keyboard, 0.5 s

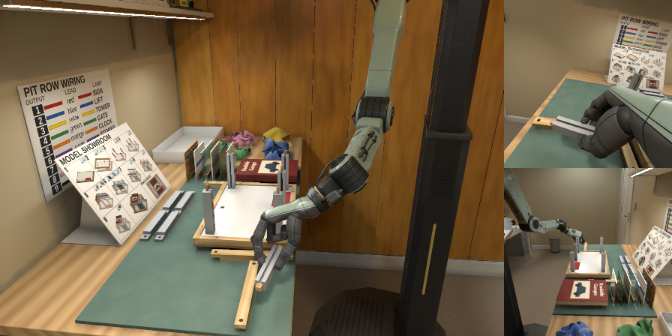R 30 497 707, -26 89 -38, -92 -11 37, 19, tips 19 38 149, 30 75 150, 8 75 150, -14 51 67. Base. Camera 581, -1 36 93, 100 3 0

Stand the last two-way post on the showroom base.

> a31 r74 w74 i18 q2 l5 x15 thumb 1 8 -4 index 0 -4 -2 middle 0 -3 -2
